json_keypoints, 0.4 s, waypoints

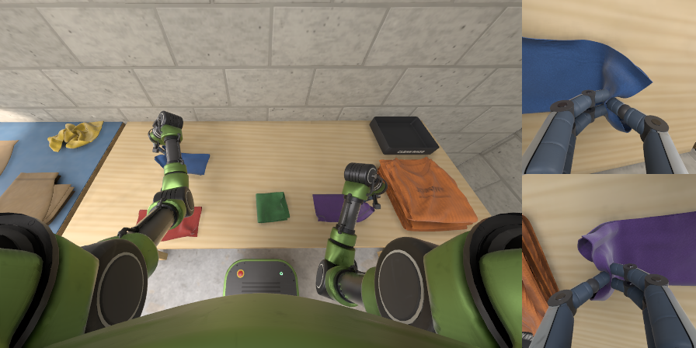R 403 -437 79, 0 -19 -98, 1 98 -19, 0, tips 0 -7 143, 12 9 145, -12 8 144. L 658 476 79, 2 18 -98, 6 98 18, 0, tips 0 6 142, 12 -8 144, -12 -7 145. Base. Head 0 58. Camera 103 0 771, 53 0 -85, 0 -100 0
{"right": {"points": [403.7, -414.6, 197.2, 403.2, -447.0, 81.2, 403.4, -427.4, 77.5], "thumb": [0.0, -7.3, 142.5], "index": [11.5, 8.8, 144.7], "middle": [-11.5, 7.9, 144.5]}, "left": {"points": [656.4, 453.9, 196.8, 659.0, 485.8, 80.7, 657.7, 466.2, 77.0], "thumb": [0.0, 5.6, 142.2], "index": [11.5, -7.6, 144.3], "middle": [-11.5, -7.4, 144.6]}, "base": [0.0, 0.0, 0.000], "head": [0.000, 1.011]}

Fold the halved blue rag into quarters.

{"right": {"points": [403.6, -355.7, 202.4, 402.8, -403.5, 91.9, 403.0, -384.6, 85.5], "thumb": [0.0, 9.9, 133.3], "index": [11.5, -6.2, 137.6], "middle": [-11.5, -5.7, 138.3]}, "left": {"points": [654.3, 395.5, 202.8, 657.6, 442.6, 92.0, 656.4, 423.7, 85.7], "thumb": [0.0, -10.8, 132.9], "index": [11.5, 5.1, 138.5], "middle": [-11.5, 6.7, 137.8]}, "base": [0.1, 0.2, 0.000]}
